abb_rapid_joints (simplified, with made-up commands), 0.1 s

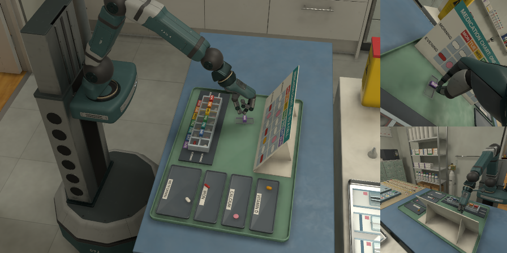R joints 8 17 106 20 -11, 622 -73 53, 0 -11 -99, 100 1 0, 0, tips 15 35 123, 17 50 125, 6 44 69. Torso joints 481. Base. Camera 780 -1377 1275, -19 69 -70, 97 23 -3
MoveAbsJ [8.2,16.6,105.6,20.1,-10.7], v10, fine, tool0;
g_MoveTo 0.0;
Set_thumb [15.3,35.5,123.5];
Set_index [17.2,50.2,124.7];
Set_middle [6.2,44.0,68.7];
Set_torso [480.7];
Set_base [0.0,0.0,0.0];

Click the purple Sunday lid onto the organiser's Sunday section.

MoveAbsJ [8.4,16.3,106.2,19.8,-10.9], v30, fine, tool0;
Set_thumb [15.3,34.5,123.5];
Set_index [16.2,53.2,124.8];
Set_middle [6.2,44.0,69.7];
